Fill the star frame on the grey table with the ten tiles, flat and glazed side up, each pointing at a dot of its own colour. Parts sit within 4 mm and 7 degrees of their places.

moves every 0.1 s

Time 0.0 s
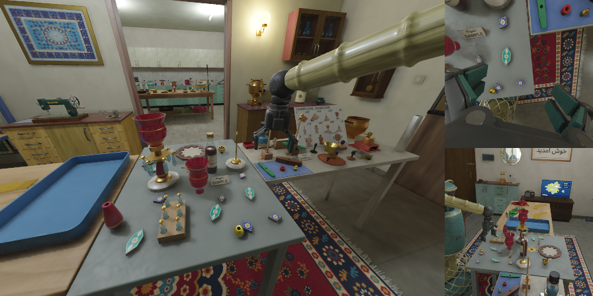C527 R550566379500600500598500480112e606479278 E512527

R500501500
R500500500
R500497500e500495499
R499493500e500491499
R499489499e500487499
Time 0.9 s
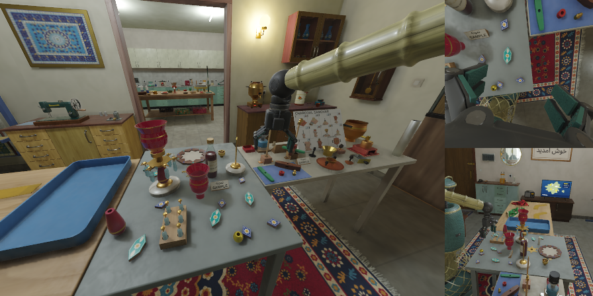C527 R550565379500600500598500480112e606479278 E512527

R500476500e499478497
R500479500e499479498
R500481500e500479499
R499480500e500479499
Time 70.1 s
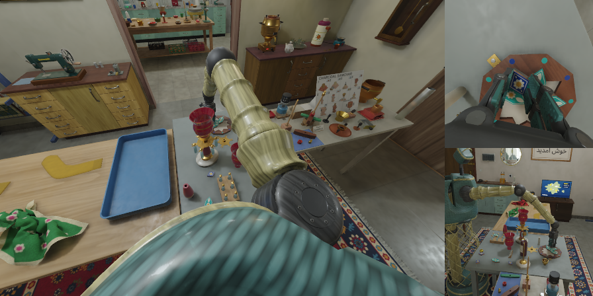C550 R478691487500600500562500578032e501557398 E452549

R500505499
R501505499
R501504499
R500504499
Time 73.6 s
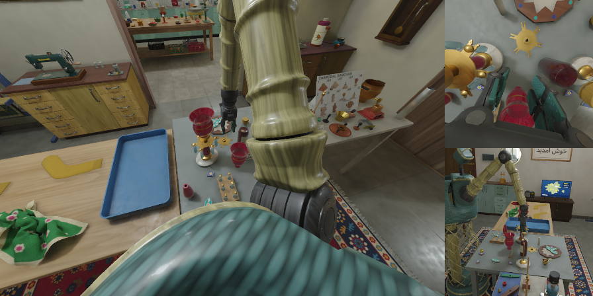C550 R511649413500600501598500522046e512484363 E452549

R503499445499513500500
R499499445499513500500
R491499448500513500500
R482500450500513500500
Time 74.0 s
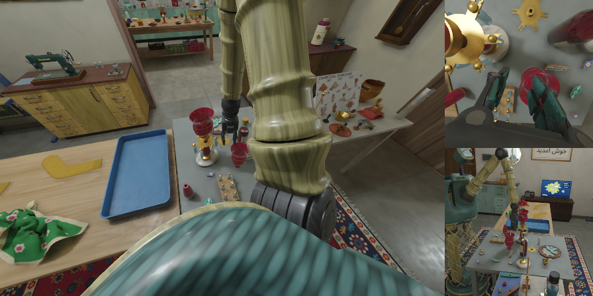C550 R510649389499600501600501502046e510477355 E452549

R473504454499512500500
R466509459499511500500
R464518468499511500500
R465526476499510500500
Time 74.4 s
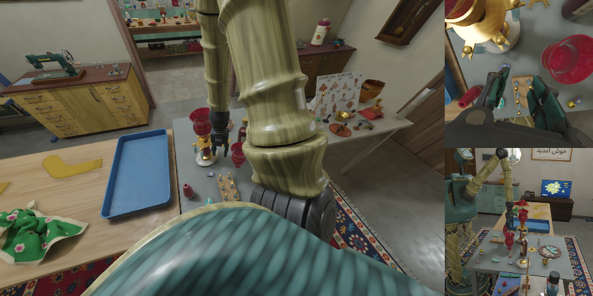C550 R497652372500600501599500484046e499478352 E452549

R468535483499510500500
R473542488500510501500
R479548493500509501500
R486551496500508501500
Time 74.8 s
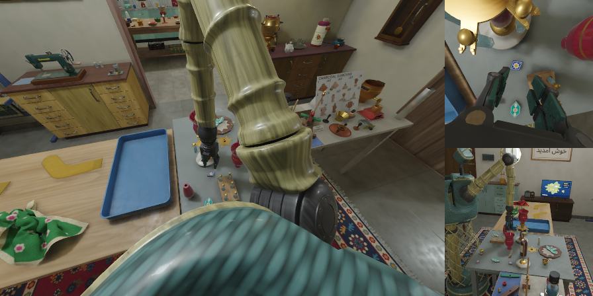C550 R485669366501600500595499470046e489493363 E452549

R491550498500508501500
R494546499500507501500
R497537500500505501500
R499527499
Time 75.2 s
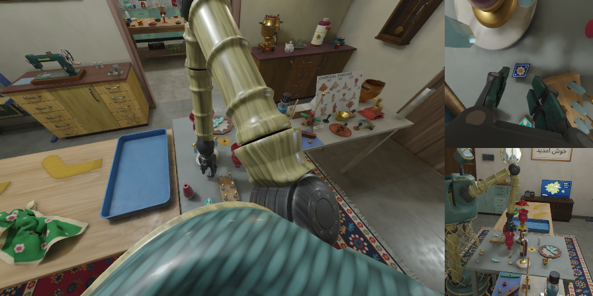C550 R482688365501600500592499460046e489513378 E452549

R500517499500501501500
R500510499
R499505500
hold
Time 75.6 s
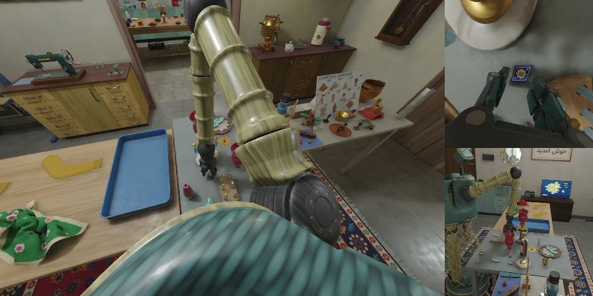C550 R482693365500600500591500459046e491518382 E452549

R500501500
hold
hold
hold
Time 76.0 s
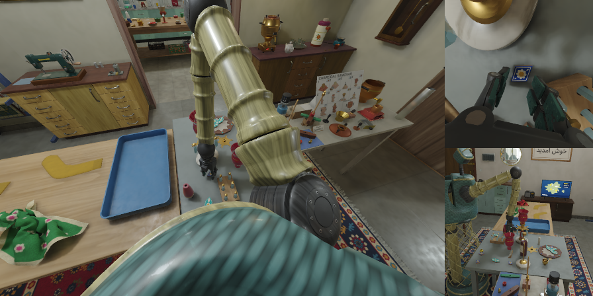C550 R482693365500600500591500459046e491518382 E452549

R500506500
R501510500
R501510500e504506505
R500507499e503503503
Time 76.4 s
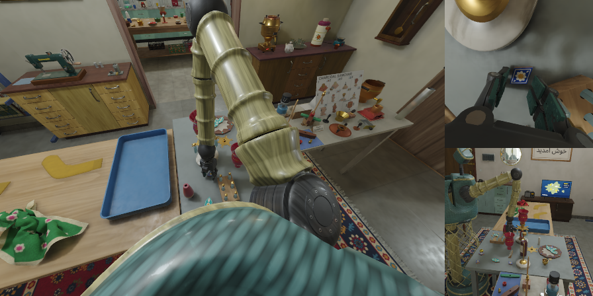C550 R483696365500600500591500459046e492522384 E452549

R500504499e501499500
Re500497498
hold
hold
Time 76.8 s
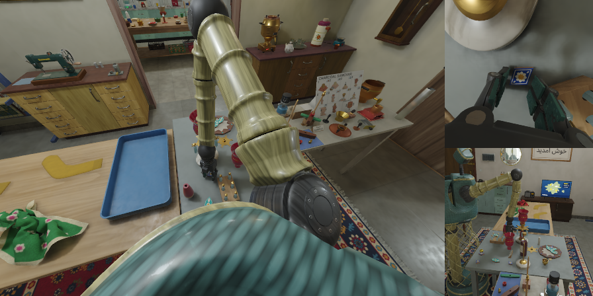C550 R483697365500600500591500459046e492523385 E452549

hold
hold
R499501499500500500479
hold
hold
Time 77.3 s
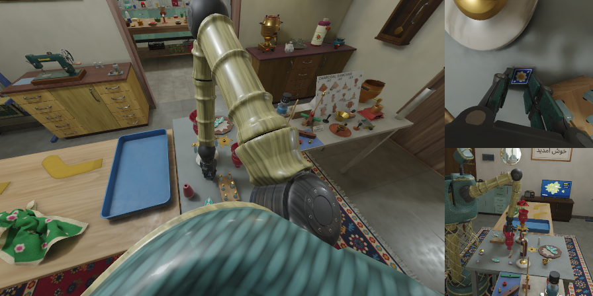C550 R482697365500600500591500459032e492523385 E452549

hold
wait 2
R500501500500500500490
hold
hold
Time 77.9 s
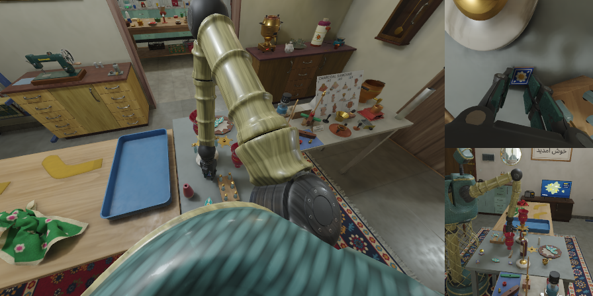C550 R483697365500600500591500459032e492523385 E452549

hold
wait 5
R500495500
R501486500500499500500
R502475500500497500500
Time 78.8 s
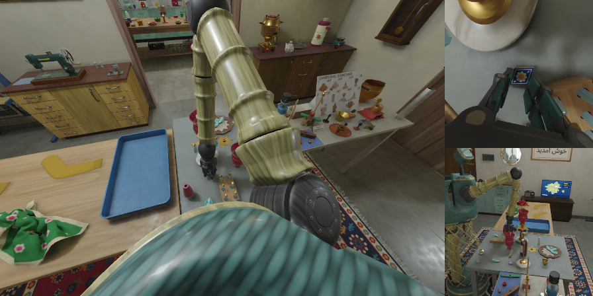C550 R483693365499600500592500460032e492520383 E452549

R503466500500495500500
R507457502500494499500
R512451504500492499500
R518450506500491499500
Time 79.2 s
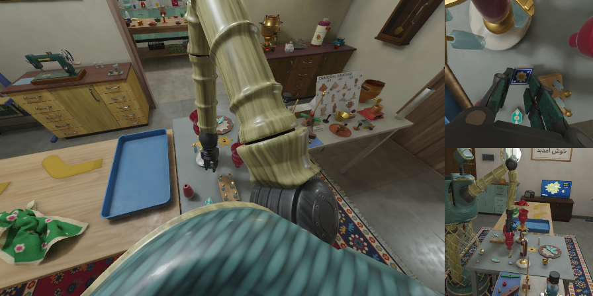C550 R487673367499600500595500470032e493500371 E452549

R524452510500490500500
R528456515500489500500
R531460520500489499500
R532465527500489499500
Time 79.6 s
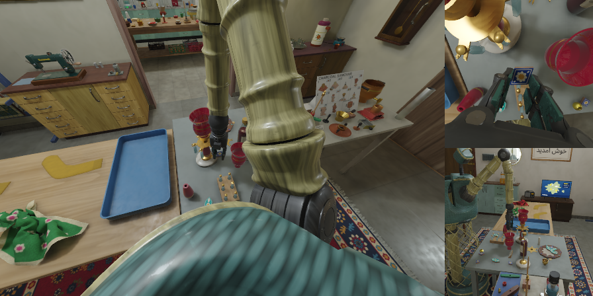C550 R499654374499600500599501486032e501481357 E452549

R531471533500488499500
R528480540500488499500
R524489547501487499500
R516499552501487499500
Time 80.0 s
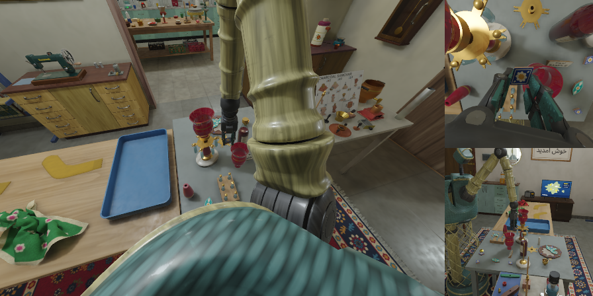C550 R511646392499600500600501504032e511476353 E452549

R509506555500487499500e502514517
R502512555500487499500
R498516554501487500500
R495520552501487500500
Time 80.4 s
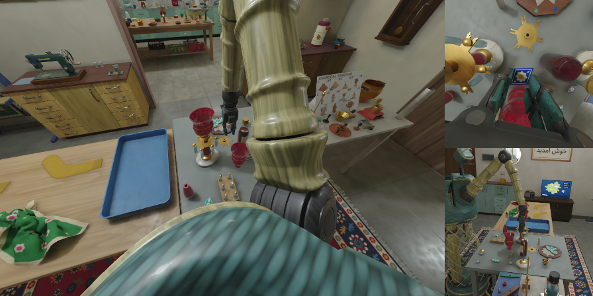C550 R512651415500600499597500524032e512484364 E452549

R494522550501487500500
R491524550501486500500
R490525548501487500500
R490526548501487501500
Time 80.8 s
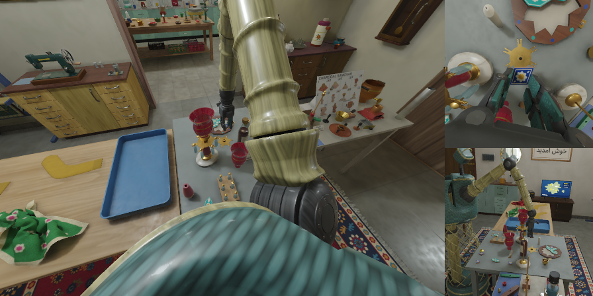C550 R508661437501600499590500543032e512499376 E452549

R490526548501487501500
R490527548501488501500
R490527548502488500500
R490526548502488500500
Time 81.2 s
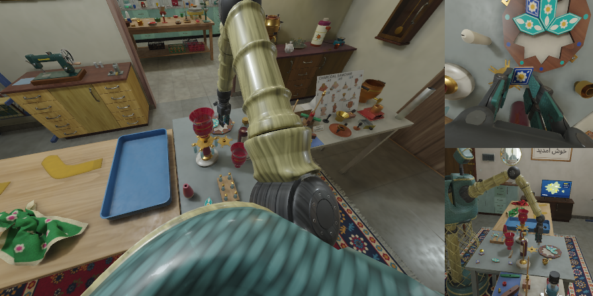C550 R504672458501600499581500559032e513516387 E452549

R490525548501489501500
R490524549501490501500
R490522550501490501500
R488519551501490501500
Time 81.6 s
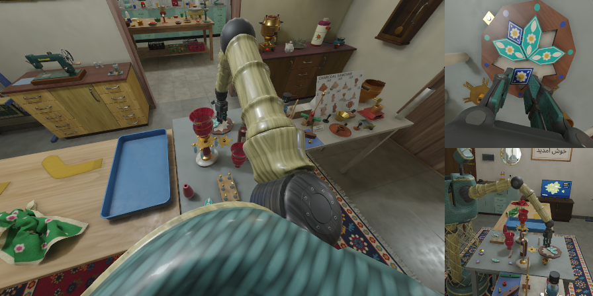C550 R500682480500600499570501571032e514537396 E452549

R487514549502491500500
R486510543502493500500
R486507534501495501500
R489509523501496501500
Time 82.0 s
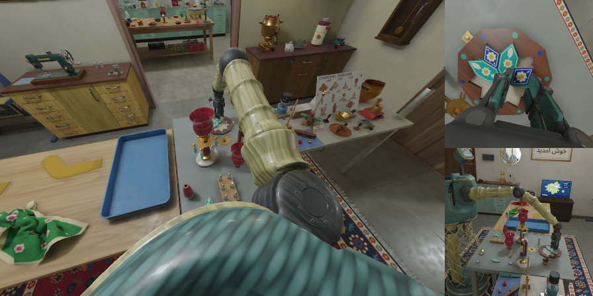C550 R495686497500600499563501578032e513558401 E452549

R492511513
R495511505
R498508500
R499504499
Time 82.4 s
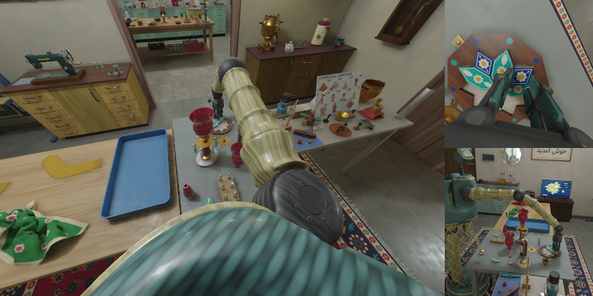C550 R493690499500600500562500578032e512566402 E452549

hold
hold
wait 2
R500499499
hold
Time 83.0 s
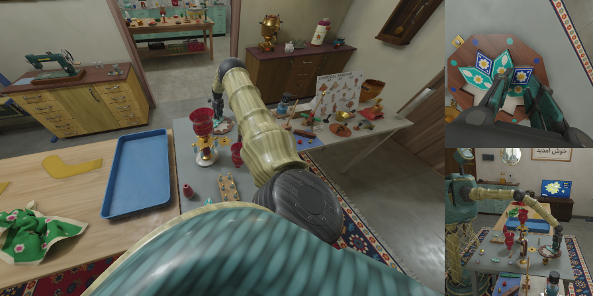C550 R493690499500600500562500578032e512566402 E452549

hold
R499500499
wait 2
R500501499
R499503499
R499504499
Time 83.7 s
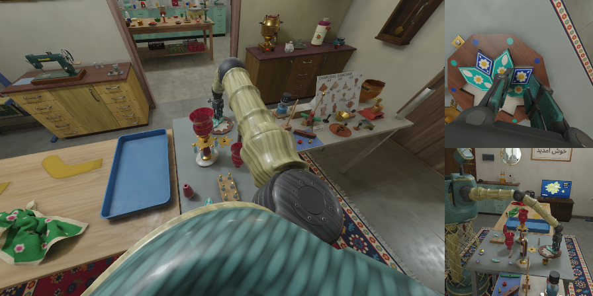C550 R493690499500600500562500578032e511566402 E452549

R499504499
R500504499
R500504498
R500504498
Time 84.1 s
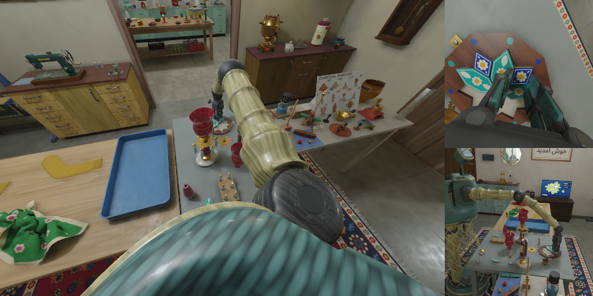C550 R493692499500600500562500578032e511567402 E452549

R500505499
R500504499
hold
hold
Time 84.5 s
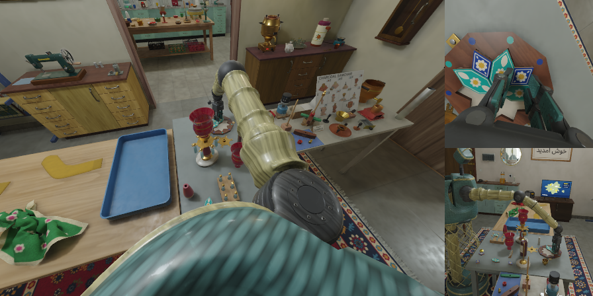C550 R493694499500600500562500578032e511569402 E452549

hold
R500500500500500500523
hold
hold
hold
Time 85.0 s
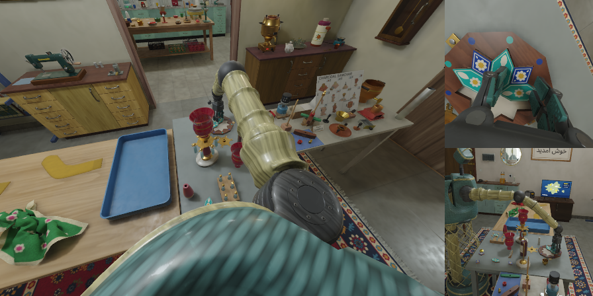C550 R493694499500600500562500578055e511569402 E452549

hold
hold
R500494498
R501488497
R503483491500501500500
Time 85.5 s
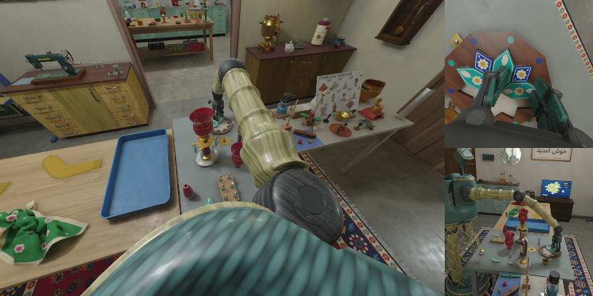C550 R493691498500600500562500578055e512566401 E452549

R506480482500502500500
R507476472500504500500e500448492
R508473463500505499500e500441488
R506471457500506499500e503437484
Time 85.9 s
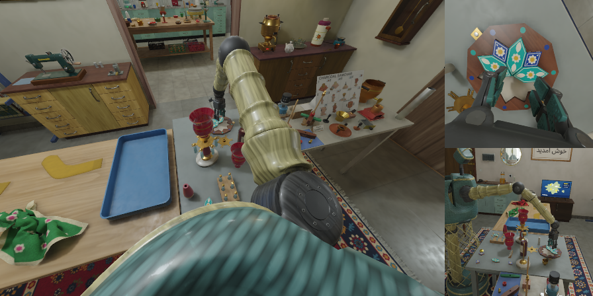C550 R496682488500600501566500575055e513546398 E452549

R506471453499507500500e502440482
R506473452499507500500e500445480
R506475451499507499500
R506476450499508499500
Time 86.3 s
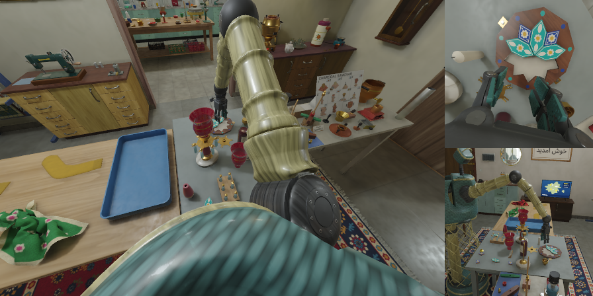C550 R499670468500600501574500568055e514522390 E452549

R507477450499509500500
R509478449499509500500
R511479450499509499500
R513481450499509499500
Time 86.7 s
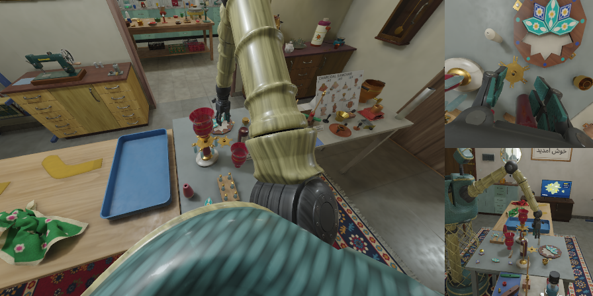C550 R503660446500600501582500557055e514503380 E452549

R514482451499509500500
R518483452499508500500
R522484452499509500500
R526486454499509499500
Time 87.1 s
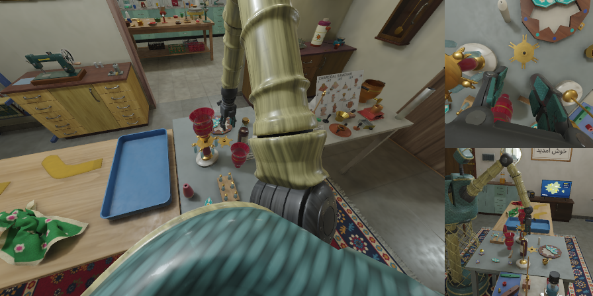C550 R511652425499600501589500546055e518489370 E452549

R528487456499508499500
R532490458499508500500
R536492461499508500500
R541494463499507499500
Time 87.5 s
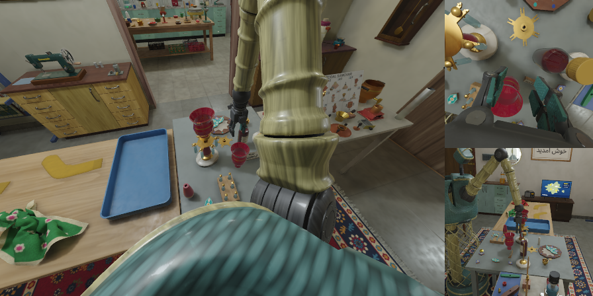C550 R525647407499600501594500534055e527480361 E452549

R542497467499506499500
R541500473499506500500
R539503478499505500500
R532506485500503499500
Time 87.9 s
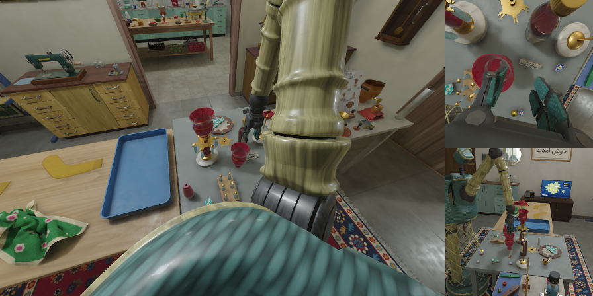C550 R543646395499600500597501526055e540476357 E452549

R522507490500502499500
R510504496
R502502498
hold
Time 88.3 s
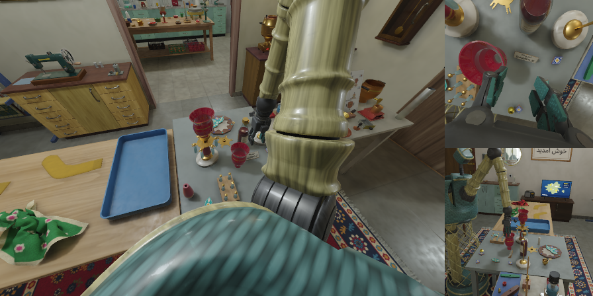C550 R549648392499600500597501524055e544477358 E452549

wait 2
R500501500
R500501500
R500501500
R500501500
R500501500
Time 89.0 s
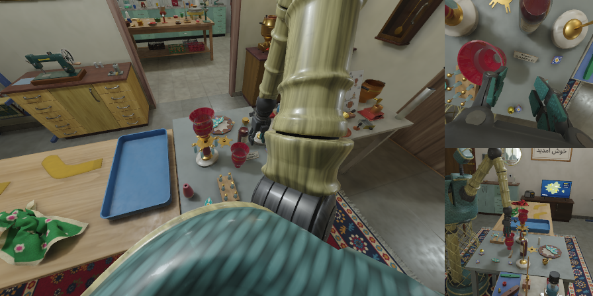C550 R549648392500600500597500524055e544477358 E452549

hold
hold
B500500495
B500500481
R501501499 B500500463
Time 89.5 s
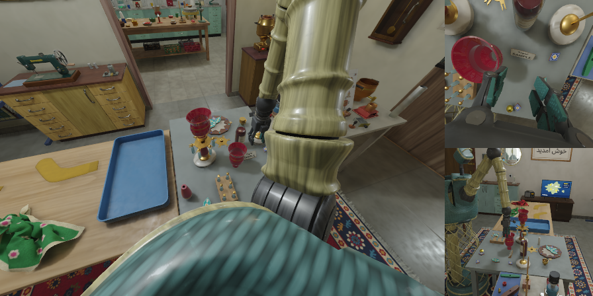C550 R550648392500600500597500524055e543477359 E452549

R503501499 B500500449
B500500442
R501500499 B500500444
R499500499 B500500452
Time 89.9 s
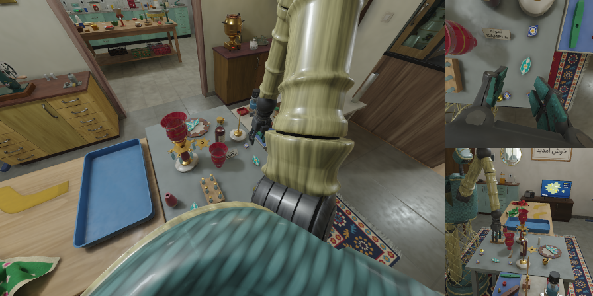C550 R550648392499600500597500524055e542477359 E452549

B500500468
R498501500 B500500486
R497501500
hold
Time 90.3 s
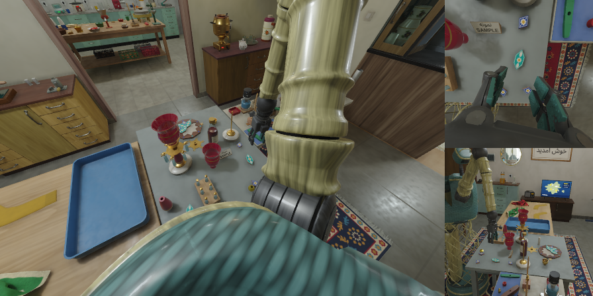C550 R549649392500600500597500524055e545477358 E452549

hold
hold
hold
hold
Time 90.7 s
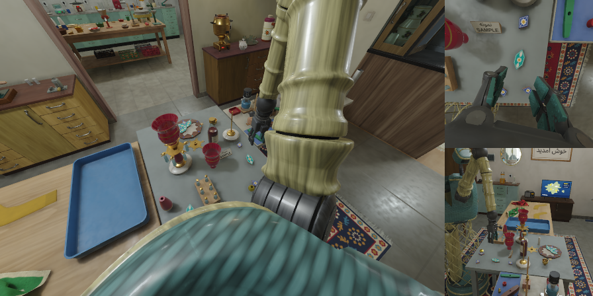C550 R549648392500600500597500524055e544477358 E452549

R499502500
R498505499
R498510498
R498518498
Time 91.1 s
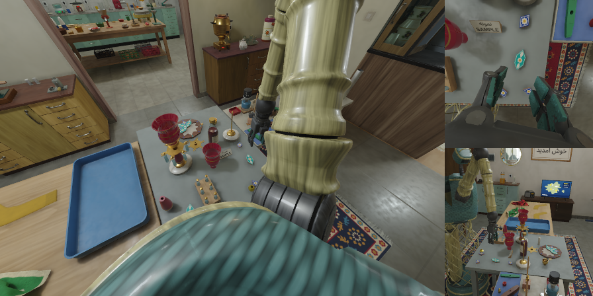C550 R549651392500600500597500524055e544479360 E452549

R498526499
R499535499
R499542500
R499549500
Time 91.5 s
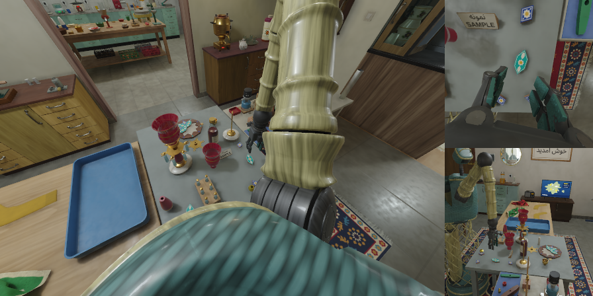C550 R548667392500600500597500524055e545490371 E452549

R499550500
R500548500
R500542500500499500500
R500532500
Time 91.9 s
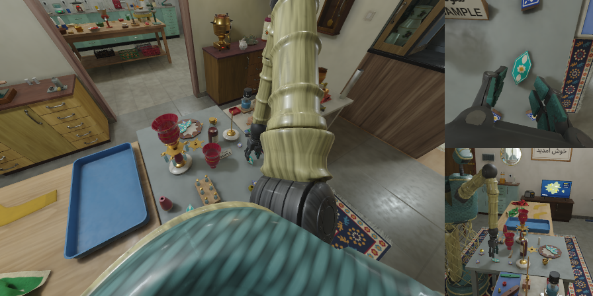C550 R548687392500600499597500525055e547509385 E452549

R500524500
R500515500
R500509499
R499504499
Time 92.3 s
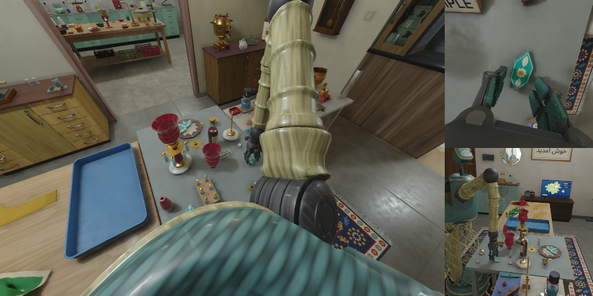C550 R548693392500600500597500525055e548516389 E452549

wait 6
R499500499
hold
hold
hold
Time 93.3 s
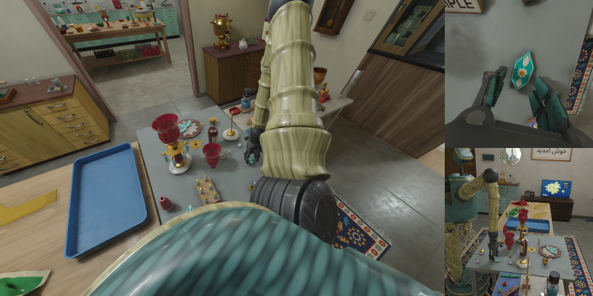C550 R548693392500600500597500525055e548516389 E452549

R500506499
R501512500
R501512500
R501508500
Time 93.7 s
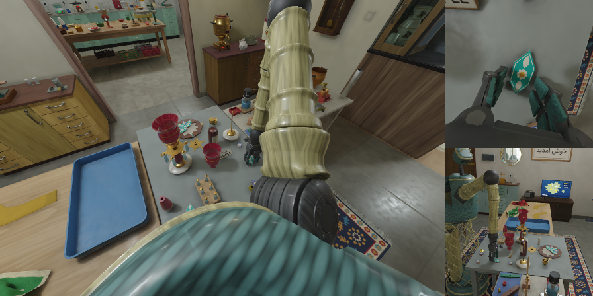C550 R548696392500600499597500525055e548520391 E452549

hold
R499501499
hold
hold
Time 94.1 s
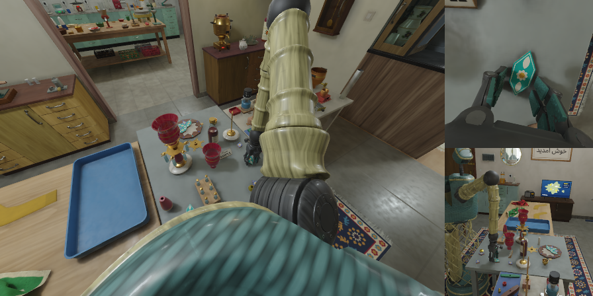C550 R548697392500600500597500525055e549521391 E452549

R500501500501500500478
hold
hold
hold
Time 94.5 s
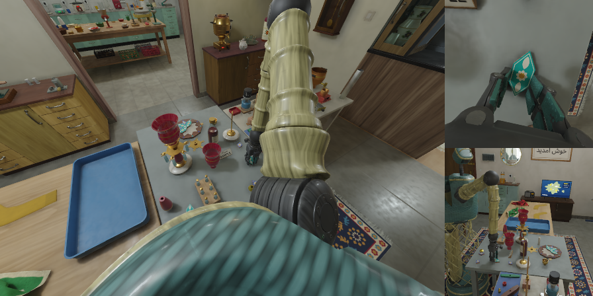C550 R548697392500600500597500525040e549521391 E452549

hold
hold
R498494500500500500490
R495486500500499500500
R489477503500497500500
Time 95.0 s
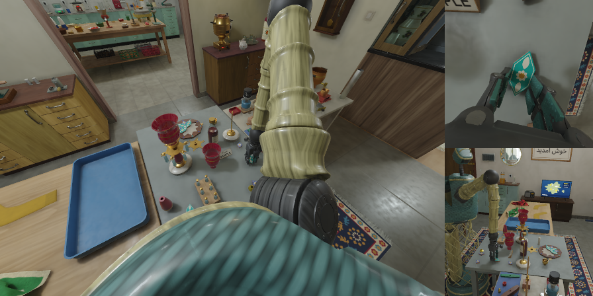C550 R547694392500600500597500526040e548518389 E452549

R484470507500495499500
R479463514500492499500
R476459519499490500500
R475458524499489500500
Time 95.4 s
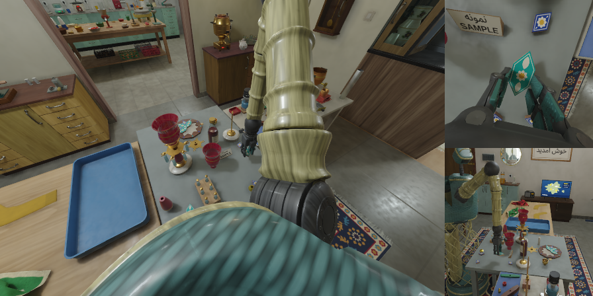C550 R540679398500600500593500536040e539503382 E452549

R476459527500488500500
R476461530500487500500
R475463533500487500500
R474466534500487500500
